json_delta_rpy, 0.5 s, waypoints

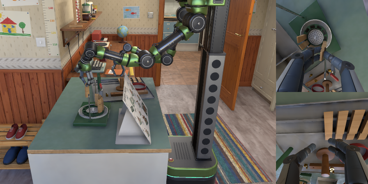R 611 -176 86, 2 21 -98, -96 -28 -8, 32, tips 0 -25 146, 12 24 147, -12 24 147. L 760 350 204, -7 4 -100, 82 -57 -8, 3, tips 0 10 144, 12 -9 146, -12 -10 146. Base. Camera 416 1827 790, 1 -92 -39, -100 -2 2

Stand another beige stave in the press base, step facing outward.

{"right": {"position": {"x": -7.3, "y": -34.2, "z": -36.0}, "rotation": {"roll": -11.8, "pitch": 0.9, "yaw": -1.4}, "thumb": {"thumb_x": 0.0, "thumb_y": 0.7, "thumb_z": 0.1}, "index": {"index_x": 0.0, "index_y": 0.1, "index_z": -0.1}, "middle": {"middle_x": 0.0, "middle_y": 0.1, "middle_z": -0.1}}, "left": {"position": {"x": 7.9, "y": 4.2, "z": -64.0}, "rotation": {"roll": 0.3, "pitch": -0.6, "yaw": 0.0}, "grip": 0.00, "thumb": {"thumb_x": 0.0, "thumb_y": -25.1, "thumb_z": -14.3}, "index": {"index_x": 0.0, "index_y": 21.0, "index_z": -11.0}, "middle": {"middle_x": 0.0, "middle_y": 22.0, "middle_z": -11.0}}, "base": {"forward": 0.1, "left": -0.3, "turn_left": 0.0}}
